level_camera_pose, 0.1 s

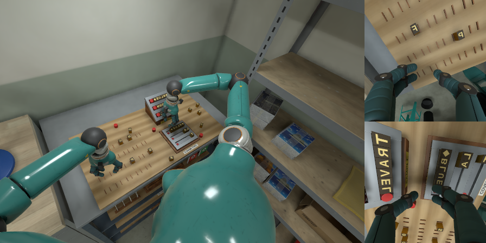R 21 724 628, -4 100 -1, 75 2 -66, 27, tips 0 -23 145, 12 21 147, -12 21 146. L -213 706 313, 0 100 0, 99 0 16, 32, tips 0 25 146, 12 -24 146, -12 -24 147. Base. Camera 1657, 10 75 66, 99 -14 0
R505681407496600499575502434027t500500500i500500500m500500500 L447676328500600500599500516032t500500500i500500500m500500500 B500500500

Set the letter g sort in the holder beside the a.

R516681415496600499572502431027t500499500 Lm500501499
